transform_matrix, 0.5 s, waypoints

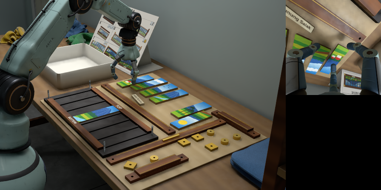R 526 220 867, 0 6 -100, 0 100 6, 80, tips 0 -48 147, 42 24 147, -41 24 147. Base. Camera -339 -1172 1561, 51 75 -43, 83 -56 2
matrix: -1.000 -0.002 -0.004 0.526 -0.002 0.998 0.056 0.220 0.004 0.056 -0.998 0.867; gripper: 0.080; thumb: 0.000 -0.048 0.147; index: 0.042 0.024 0.147; middle: -0.041 0.024 0.147
base: 0.000 0.000 0.000

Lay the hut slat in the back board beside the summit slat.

matrix: -1.000 -0.002 -0.005 0.597 -0.003 0.997 0.080 0.273 0.005 0.080 -0.997 0.860; gripper: 0.081; thumb: 0.000 -0.047 0.147; middle: -0.042 0.024 0.147
